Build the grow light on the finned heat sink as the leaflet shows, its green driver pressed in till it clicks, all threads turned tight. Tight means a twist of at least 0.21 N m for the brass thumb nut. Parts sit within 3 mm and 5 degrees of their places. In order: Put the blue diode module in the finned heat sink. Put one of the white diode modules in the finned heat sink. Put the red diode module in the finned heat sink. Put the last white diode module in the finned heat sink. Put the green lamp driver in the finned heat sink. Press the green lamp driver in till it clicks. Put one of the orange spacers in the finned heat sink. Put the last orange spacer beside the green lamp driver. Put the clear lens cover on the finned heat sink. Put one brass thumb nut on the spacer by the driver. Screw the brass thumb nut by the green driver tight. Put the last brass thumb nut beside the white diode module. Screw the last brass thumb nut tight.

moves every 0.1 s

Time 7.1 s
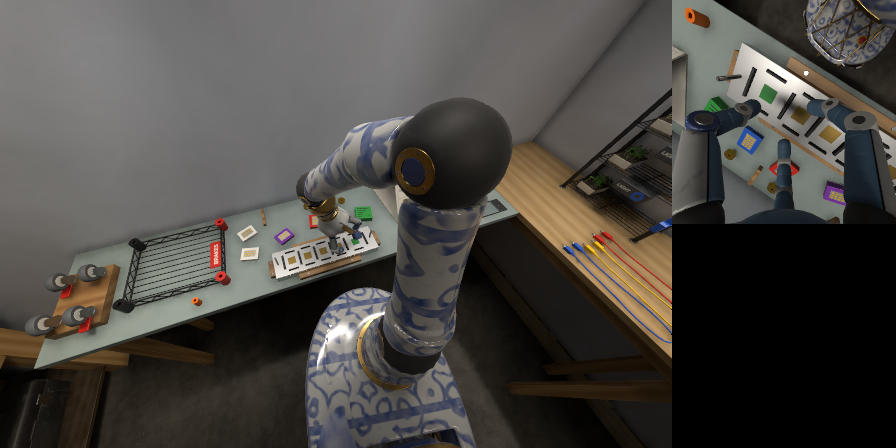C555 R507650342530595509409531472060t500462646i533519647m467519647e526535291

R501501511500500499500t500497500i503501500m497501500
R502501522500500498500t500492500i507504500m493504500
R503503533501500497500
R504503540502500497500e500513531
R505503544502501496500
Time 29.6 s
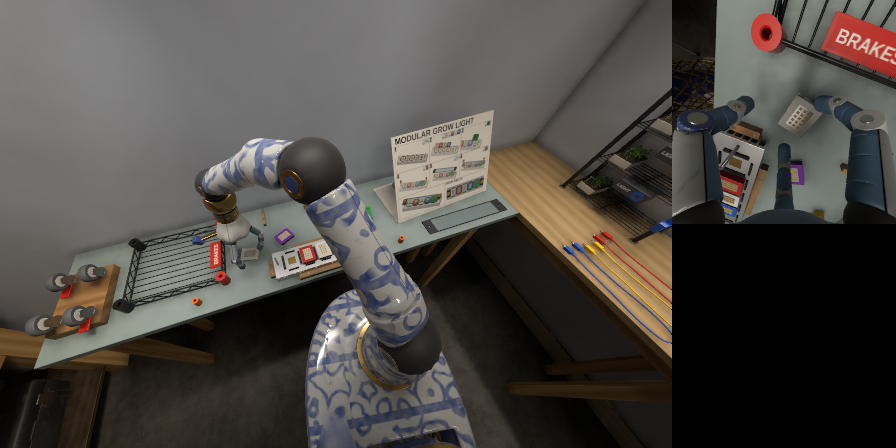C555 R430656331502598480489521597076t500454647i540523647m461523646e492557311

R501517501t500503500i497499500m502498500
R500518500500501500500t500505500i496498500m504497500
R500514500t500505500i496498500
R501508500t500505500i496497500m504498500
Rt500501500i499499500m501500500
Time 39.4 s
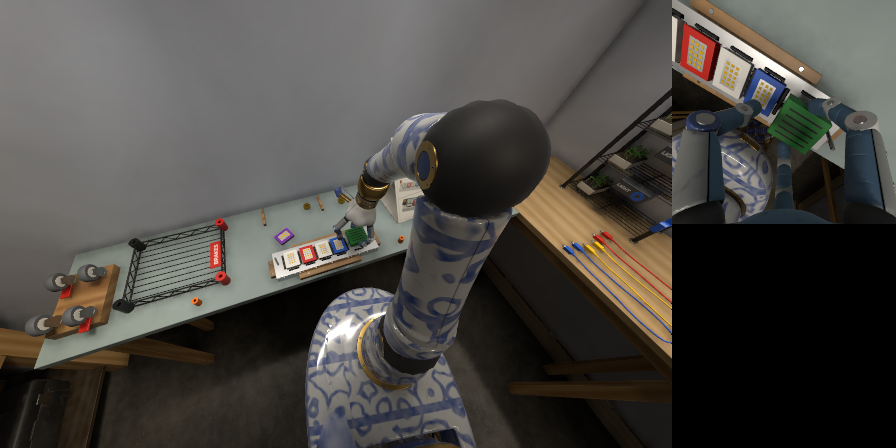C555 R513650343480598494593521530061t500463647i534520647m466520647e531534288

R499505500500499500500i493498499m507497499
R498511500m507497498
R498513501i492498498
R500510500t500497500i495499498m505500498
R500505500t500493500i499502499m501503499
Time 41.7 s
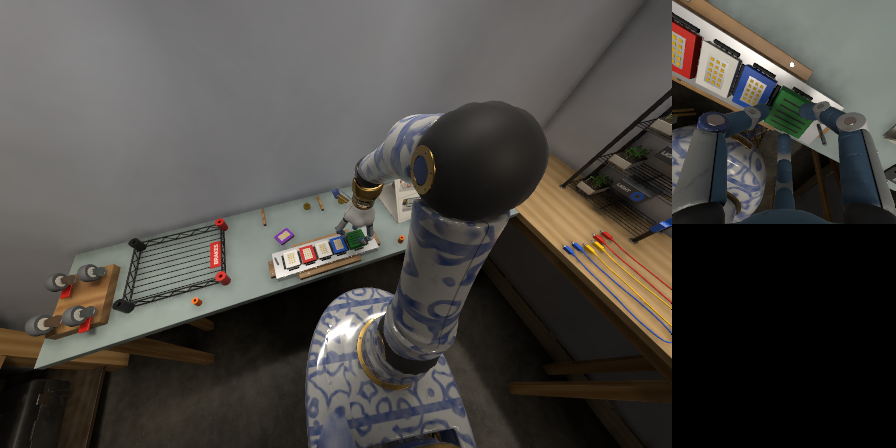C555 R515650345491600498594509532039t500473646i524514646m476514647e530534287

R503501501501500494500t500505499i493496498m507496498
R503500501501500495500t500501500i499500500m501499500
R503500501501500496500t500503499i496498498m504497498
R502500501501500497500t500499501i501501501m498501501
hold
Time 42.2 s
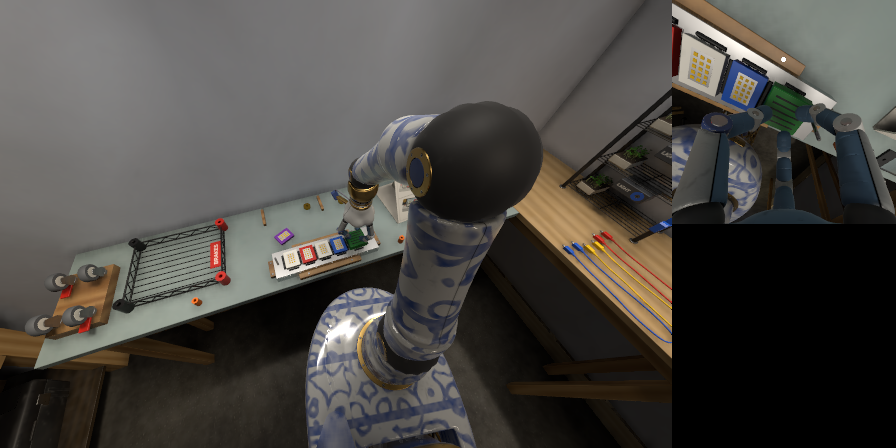C555 R517651345500600500595500532030t500476646i520512645m481511645e529534287

R500500500
hold
hold
hold
R501505500
R501510499
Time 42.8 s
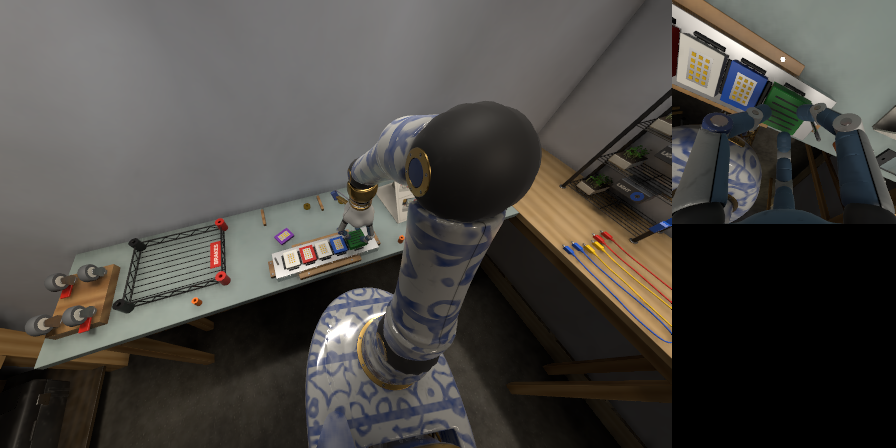C555 R517651345500600500595500532034t500475647i522513646m479512647e528534287

R501511500
R501509500
R501511500
R500514500
R501516500
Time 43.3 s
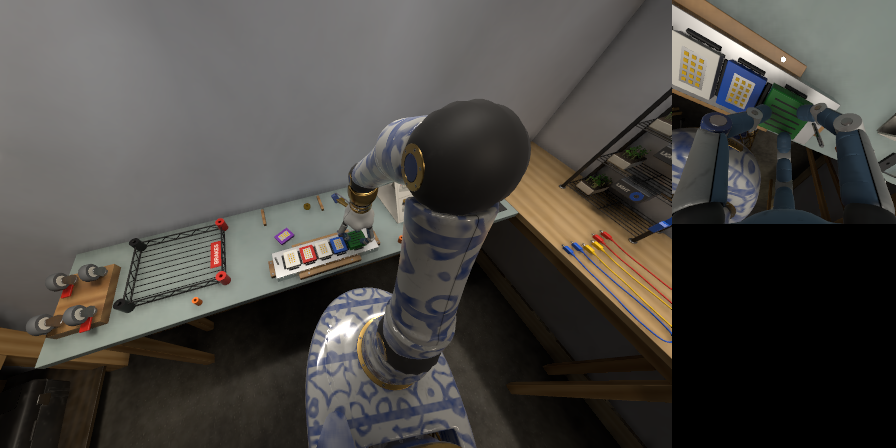C555 R517654346499600500595500532034t500475646i522513646m478513646e528534290

R501519500t500502500i498498500m502499500
Rt500505499i493496498m506496498
R500500502500500500500t500508498i489493497m511494497
R500501502
hold
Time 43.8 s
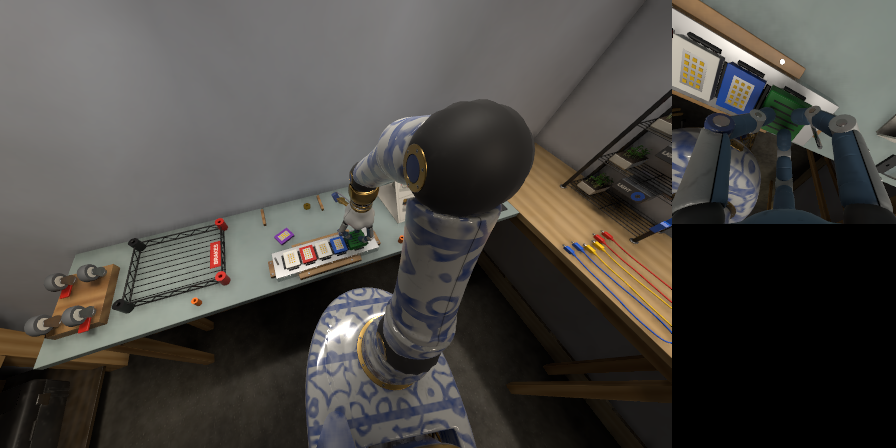C555 R517654345499600500595501532017t500481644i513508643m486508643e528534288

Rt500503499m503498499
hold
R500496500t500491504i511506504m490506504
R500490499500500499500t500491504i511506504
R501489499
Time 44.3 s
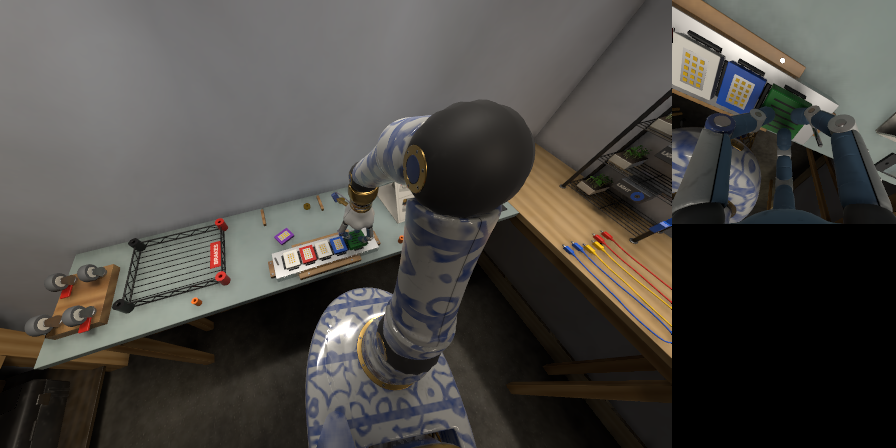C555 R517652345500600500595500532026t500477646i518510645m483510645e528534287

R501494500500500499500t500498500
hold
R500500500
hold
R493500495t500501500i498499500m501499500
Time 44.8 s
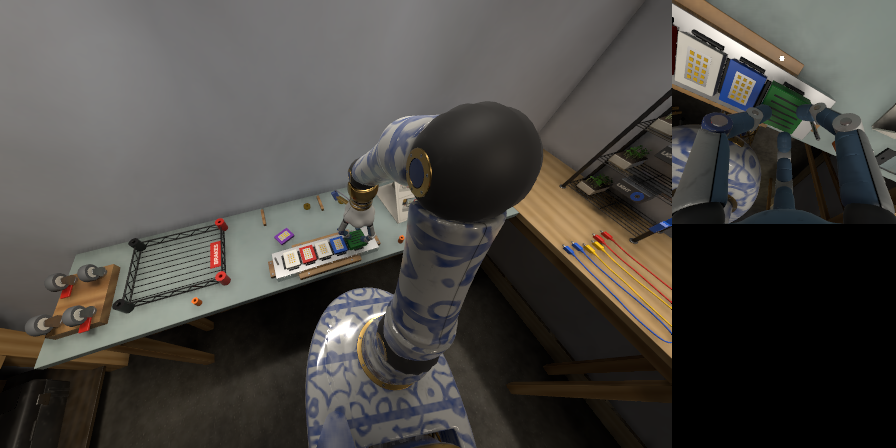C555 R517651345500600500595500532033t500475646i522512647m479513646e529534286

R482500489t500505499i494496498m506496498
R469500481500501500500t500501500i499499500m500499500
R459501474500502500500t500504499i495497498m504497498
R453501471500502500500t500499501i502501501m498501501
R451501470500502501500
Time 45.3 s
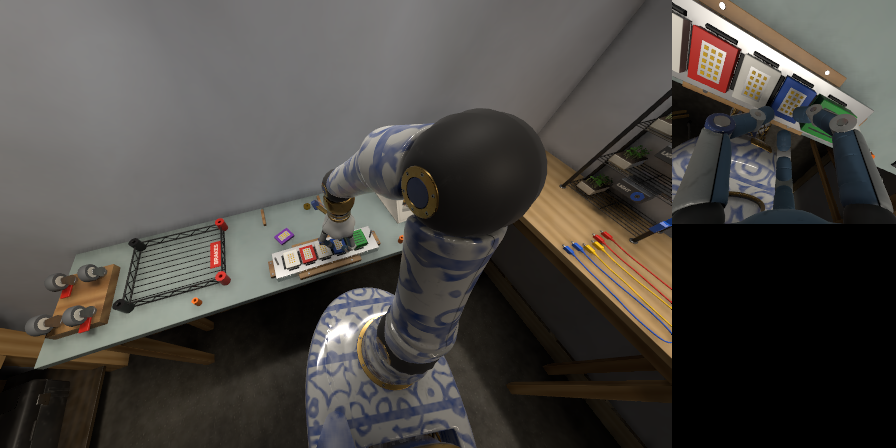C555 R500651335501600501595499530025t500479646i517510645m482510645e526533282

R452501470499503501500
R452501470t500499500
R451501470499502501500
R451501471500502501500
R450500473500502501500
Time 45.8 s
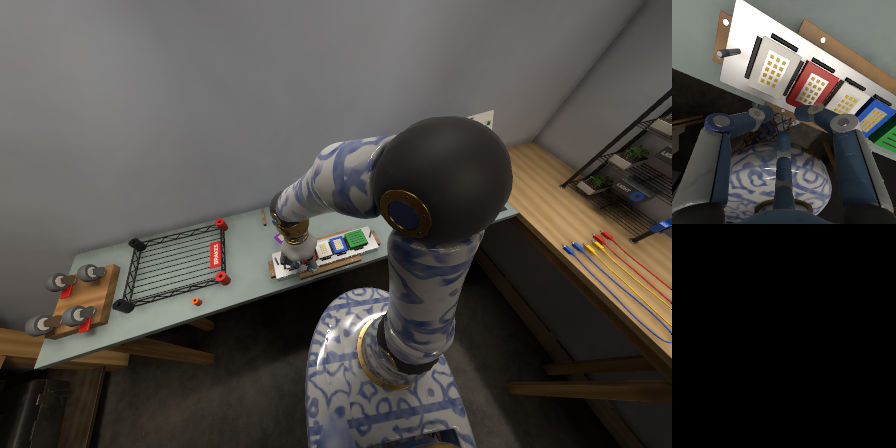C555 R478652321501600500597499526030t500477647i520511647m480511646e520533281

R449501475499502501500
R448501477499502501500
R447501480500503501500
R446501482
R446501484499502501500
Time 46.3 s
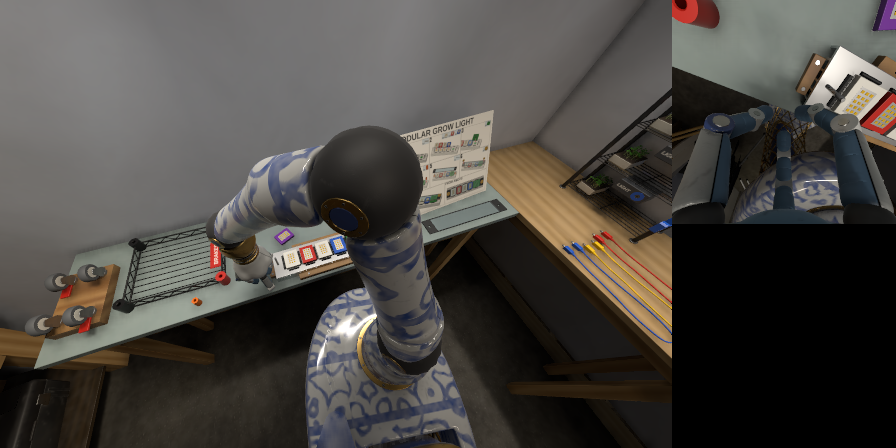C555 R451652308501600501598499522030t500477647i520511647m480511646e505538285

R446501486499502501500
R445501486500502501500
R445501487500503501500
R445501487
R447502488500502501500
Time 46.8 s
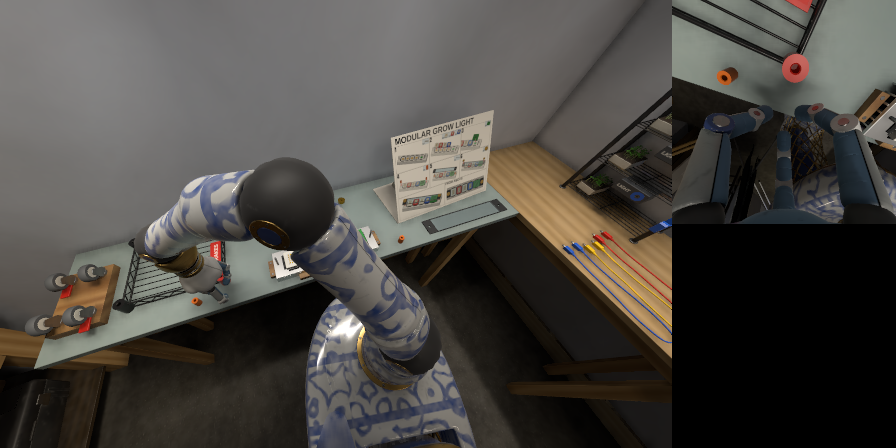C555 R419652300502600500598498518030t500477647i520511647m480511646e487549287

R450503488500502501500
R460505490
R473507494500501502500e482517502
R486506497
R495503500
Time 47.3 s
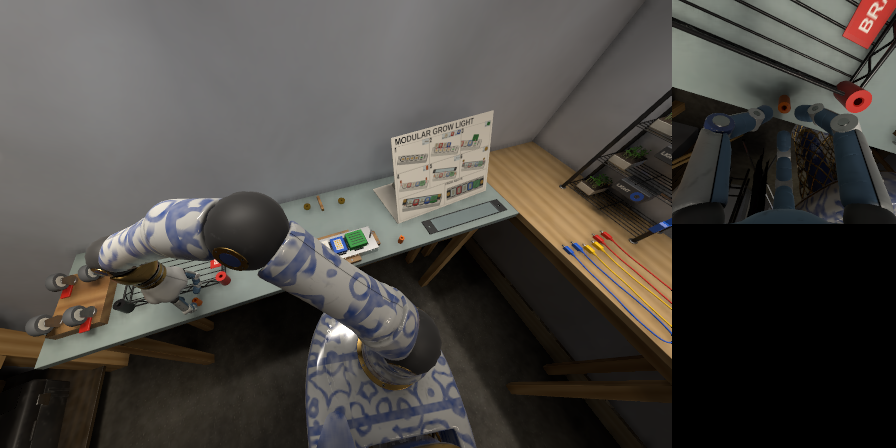C555 R401655295501600500599500515030t500477647i520511647m480511646e474559287

hold
hold
hold
hold
R501509501
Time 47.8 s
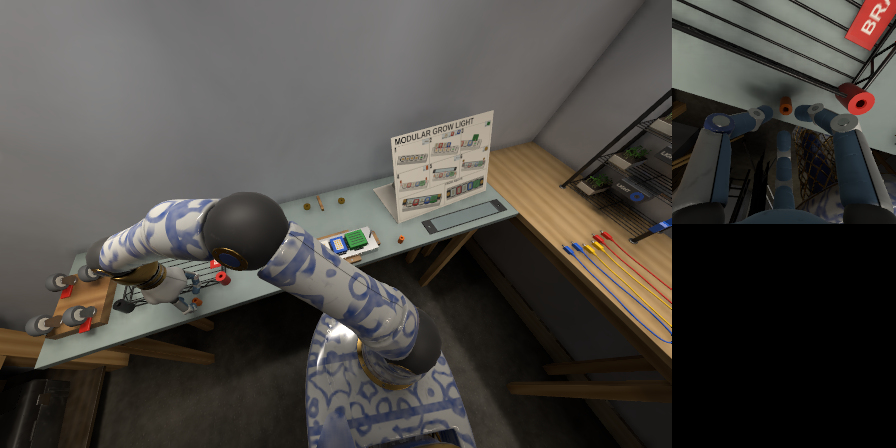C555 R401656295500600500599500515030t500477647i520511647m480511646e474559287

R501518503t500503500i498499500m502499500e493506495
R500519503t500505500i496498500m504498500
R500514501501500500500t500505500
R501508500t500505500i496498500m504498500
Rt500504500i496498500m504498500
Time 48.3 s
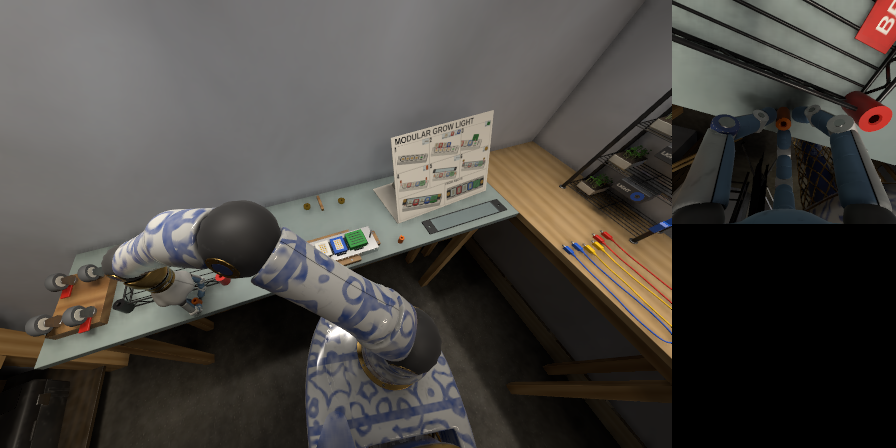C555 R401663296500600500599500515021t500482647i516509647m484509646e471562285

Rt500501500i498499500m502499500
Rt500504499i495497498m504498498
R501498501t500501500i498499500m502499500
R505490503t500503499i496498499m503498499
R512482506500499500500t500505498i493496497m507496497
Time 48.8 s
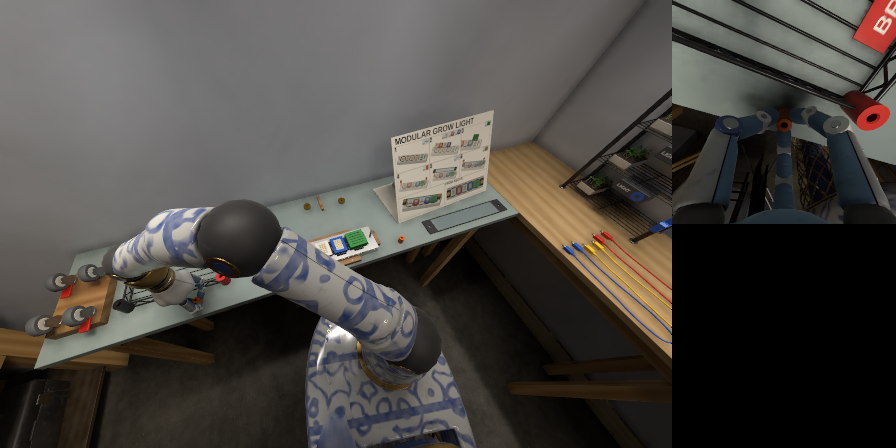C555 R402662297500600500599500515015t500485647i514508647m486508646e473561285

R525479513500498500500t500509496i489494494m511494494
R537480519500496500500t500508496
R545481523500496499500m509495495
R548482524499496499500i491495495
R549484525499495499500
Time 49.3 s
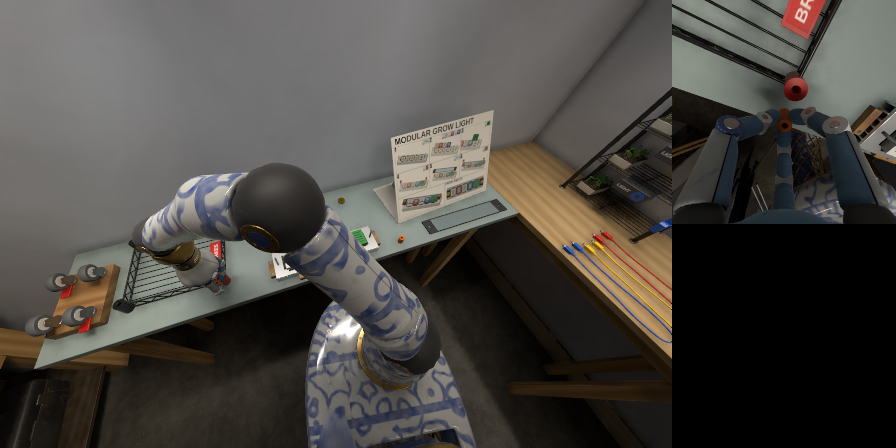C555 R420652306500600500598500521013t500486646i512507646m487507646e488548288

R549484525500495499500
R549483525500496499500
R548484525500496499500
R547485524500496499500
R542488522500496499500
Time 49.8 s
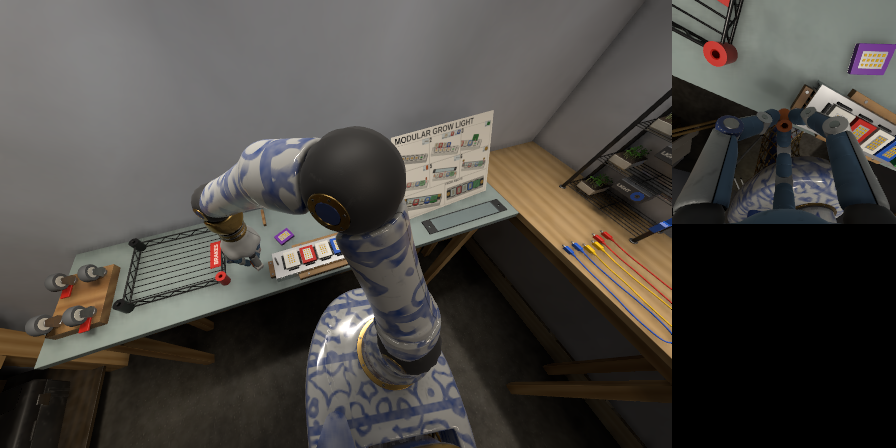C555 R446644319500600500596500529013t500486646i512507646m487507646e506538286

R532495516500497499500
R520501511500498499500
R509503505
R503501502i490494494
hold
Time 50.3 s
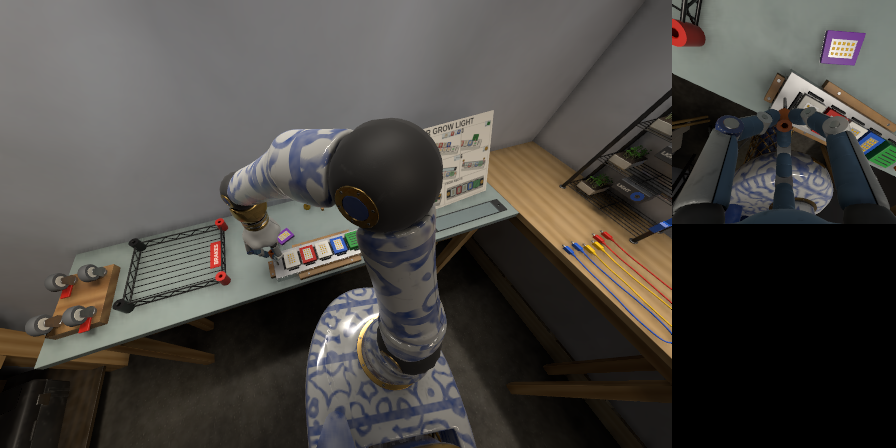C555 R455643324500600500595500532013t500486646i512507646m487507646e511536285

hold
R501504500
R501509500
R501513500
R501515499
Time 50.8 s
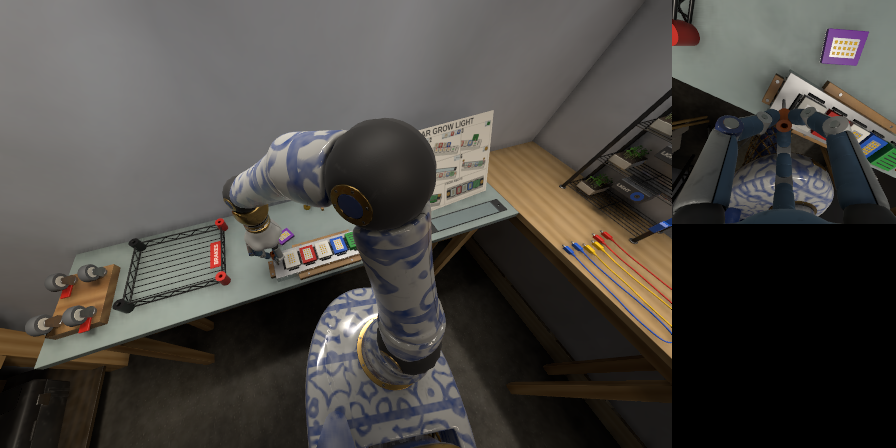C555 R456646324500600500595500532012t500486646i512507646m487507646e510537287

R501518499
R500520500
R500518500
R500514500t500505497i493496496m507496496
Rt500502499i498499499m503499499
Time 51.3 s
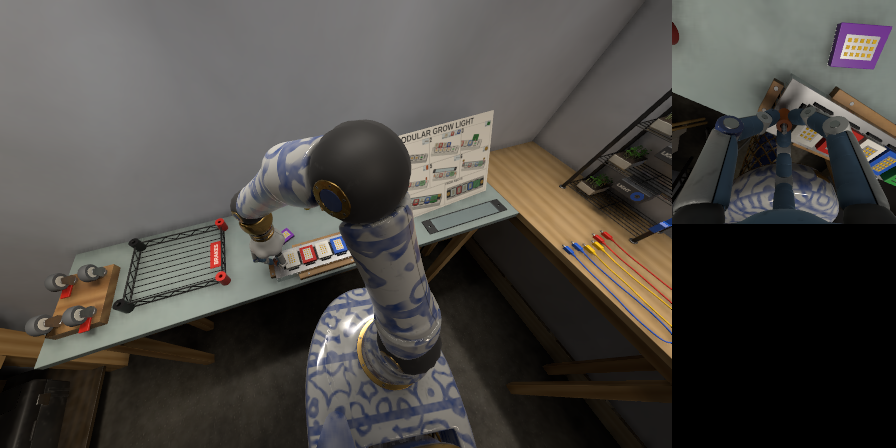C555 R456655324501600500595500532013t500486646i512507646m487507646e506539290

R500502500t500499500i501500500m499500500
Rt500499500i501501500m499501500
Rt500498500i501501500m498501500
Rt500498500i502501500m498501500
Rt500497500i502501500m498501500
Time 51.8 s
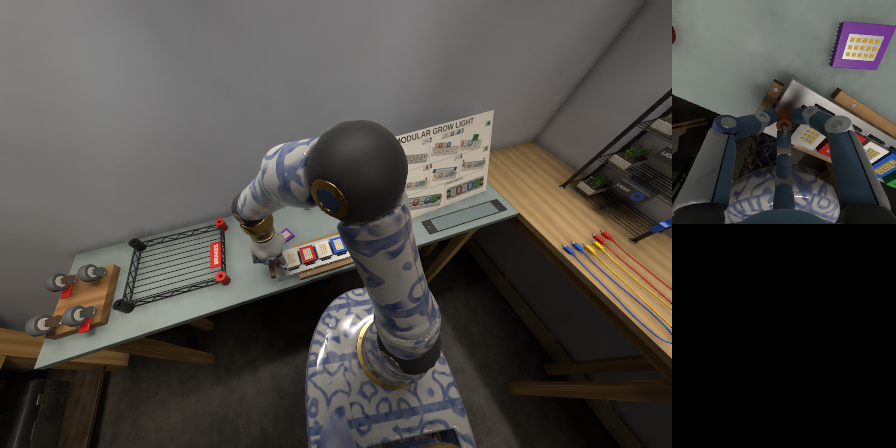C555 R456656324500600500595500532018t500483646i514508646m485509646e506539290

R500500500i502501500
Rt500498500i502501500m498501500
Rt500498500
hold
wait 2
R500488500
